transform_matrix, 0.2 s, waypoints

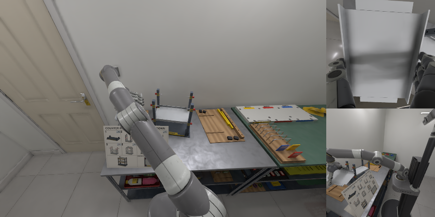R 747 239 276, 10 -25 -96, -9 -97 24, 152, tips 0 -104 169, 30 103 169, 0 104 169, -30 105 168. Base. Camera 24 138 805, 75 -17 -64, -22 -97 0
matrix: 0.991 -0.095 0.098 0.747 -0.067 -0.966 -0.251 0.239 0.119 0.242 -0.963 0.276; gripper: 0.152; thumb: 0.000 -0.104 0.169; index: 0.030 0.103 0.169; middle: 0.000 0.104 0.169; ring: -0.030 0.105 0.168
base: 0.000 0.000 0.000

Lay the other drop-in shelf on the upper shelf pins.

matrix: 0.976 -0.144 0.163 0.748 -0.070 -0.919 -0.389 0.206 0.206 0.368 -0.907 0.312; thumb: 0.000 -0.084 0.178; index: 0.030 0.094 0.174; middle: 0.000 0.091 0.175; ring: -0.030 0.095 0.173
